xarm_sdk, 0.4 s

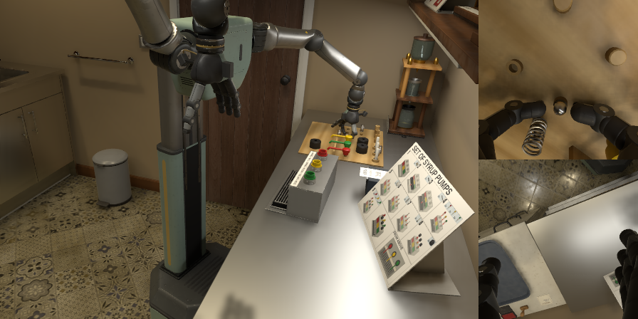R 450 -498 1321, 0 0 -100, 0 100 0, 126, tips 0 -75 145, 23 74 147, 0 74 147, -23 74 147. L 388 680 874, -7 4 -100, 80 -59 -8, 24, tips 0 22 129, 23 -102 129, 0 -20 131, -23 -103 129. Base. Camera 974 -1141 1626, -51 74 -44, 82 58 3
right.set_servo_cartesian([449.6, -498.0, 1320.7, 180.0, -0.1, 180.0])
right.set_gripper_position(850)
right.move_thumb(0.0, -75.3, 145.1)
right.move_index(23.0, 73.6, 146.7)
right.move_middle(0.0, 73.6, 146.7)
right.move_ring(-23.0, 73.6, 146.7)
left.set_servo_cartesian([387.8, 679.8, 874.1, -175.1, 0.6, 53.9])
left.set_gripper_position(160)
left.move_thumb(0.0, 21.6, 129.1)
left.move_index(23.0, -102.5, 128.9)
left.move_middle(0.0, -19.8, 130.7)
left.move_ring(-23.0, -102.6, 129.1)
base.move(0.0, 0.0, 0.0)

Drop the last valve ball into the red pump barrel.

right.set_servo_cartesian([449.2, -498.1, 1320.8, 179.9, -0.1, 180.0])
left.set_servo_cartesian([387.8, 680.0, 874.4, -175.1, 0.5, 53.9])
left.set_gripper_position(83)
left.move_thumb(0.0, 15.6, 129.1)
left.move_index(23.0, -102.5, 128.8)
left.move_middle(0.0, -14.7, 130.7)
left.move_ring(-23.0, -102.4, 129.7)
